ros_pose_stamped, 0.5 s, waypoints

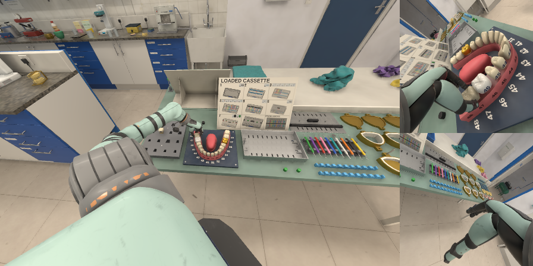R 439 -224 1041, 0 0 -100, 100 0 0, 81, tips 13 -10 103, 18 89 104, 3 90 105. L 372 512 833, 0 0 -100, -84 54 0, 14, tips 13 -21 104, 12 -57 105, 6 -37 53. Base. Head 52 45. Camera 78 66 1429, 39 55 -74, 78 -62 -5
right_pose: {position: {x: 0.4387, y: -0.2242, z: 1.0408}, orientation: {x: -0.707, y: -0.707, z: 0.001, w: 0.000}}
right_gripper: {position: 0.0806}
right_thumb: {thumb_x: 0.0126, thumb_y: -0.0103, thumb_z: 0.1033}
right_index: {index_x: 0.0178, index_y: 0.0890, index_z: 0.1043}
right_middle: {middle_x: 0.0034, middle_y: 0.0896, middle_z: 0.1053}
left_pose: {position: {x: 0.3720, y: 0.5116, z: 0.8335}, orientation: {x: 0.482, y: -0.876, z: 0.002, w: 0.001}}
left_gripper: {position: 0.0138}
left_thumb: {thumb_x: 0.0129, thumb_y: -0.0207, thumb_z: 0.1044}
left_index: {index_x: 0.0123, index_y: -0.0570, index_z: 0.1051}
left_middle: {middle_x: 0.0057, middle_y: -0.0373, middle_z: 0.0533}
base: {forward: 0.0000, left: 0.0000, turn_left: 0.000}
head: {pan: 0.899, tilt: 0.784}

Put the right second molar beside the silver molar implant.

right_pose: {position: {x: 0.4389, y: -0.2243, z: 1.0407}, orientation: {x: -0.707, y: -0.707, z: 0.001, w: 0.001}}
left_pose: {position: {x: 0.3724, y: 0.5117, z: 0.8309}, orientation: {x: 0.482, y: -0.876, z: 0.001, w: 0.000}}
left_gripper: {position: 0.0000}
left_thumb: {thumb_x: 0.0133, thumb_y: -0.0277, thumb_z: 0.1029}
left_index: {index_x: 0.0138, index_y: -0.0505, index_z: 0.1035}
left_middle: {middle_x: 0.0058, middle_y: -0.0374, middle_z: 0.0532}
base: {forward: -0.0001, left: 0.0000, turn_left: 0.000}
head: {pan: 0.898, tilt: 0.784}
